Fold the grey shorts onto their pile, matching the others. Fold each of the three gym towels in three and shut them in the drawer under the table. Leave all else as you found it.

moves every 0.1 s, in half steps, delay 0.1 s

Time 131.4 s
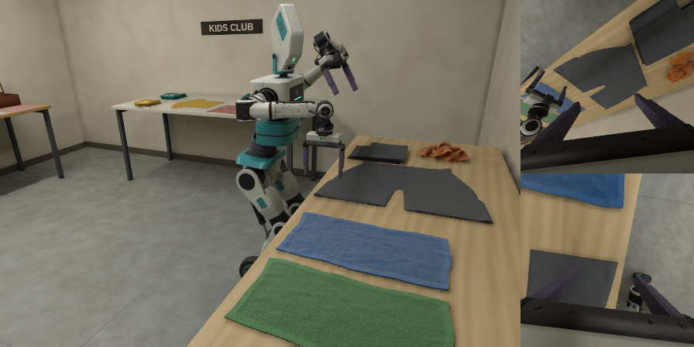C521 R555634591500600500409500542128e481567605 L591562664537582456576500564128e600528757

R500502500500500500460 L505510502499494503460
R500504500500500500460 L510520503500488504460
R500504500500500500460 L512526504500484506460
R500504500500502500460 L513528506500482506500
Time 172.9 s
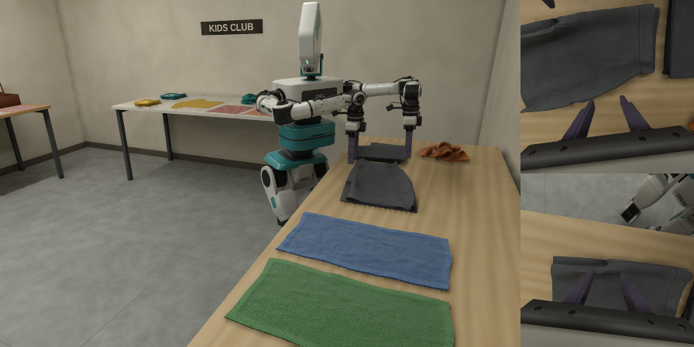C521 R591630619500600499543501590060e518574608 L651628621504600498538500593060e671566692

R502536506 L479540446501504502500e464520452
R504534505 L480540448501504502500
R501534504 L479540450501502502500
R503530503 L479534452499502503500
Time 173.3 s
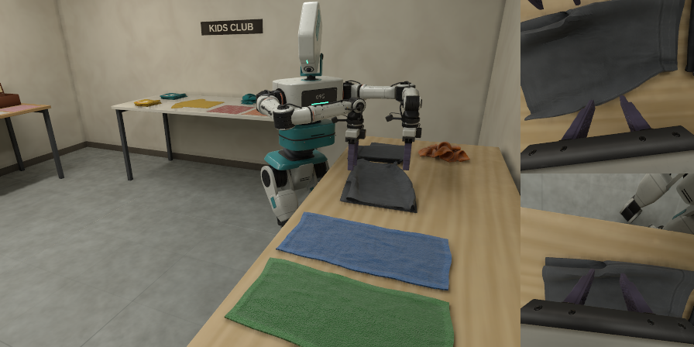C521 R592638620500600499542501591060e518579608 L646637610502600500540499592060e662570682

R503528503 L481532458499504503500
R501526504 L485528461
R501522502 L487524466500502500500
R501518502 L490520474500502500500
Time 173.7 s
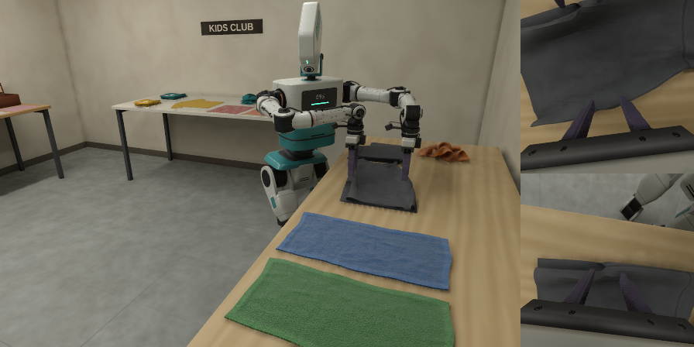C521 R592643620500600499542501591060e518581608 L642643602500600500542500591060e656573676

R503510501502500499500 L494512485
hold
hold
hold
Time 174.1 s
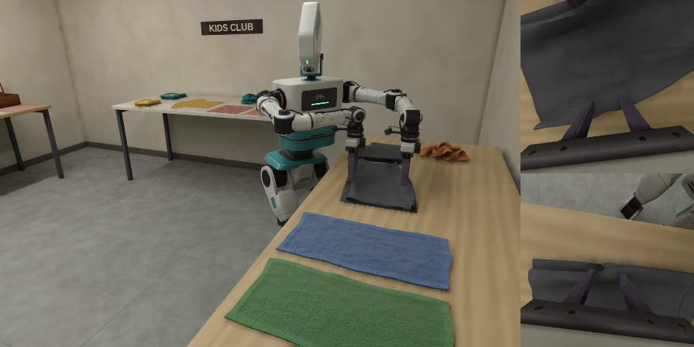C521 R593646621500600500542500591060e518582608 L641646598500600500543500590060e651575673

hold
R504502499 L501506497
R509506495 L501514497
R512508493 L504520499501500502500
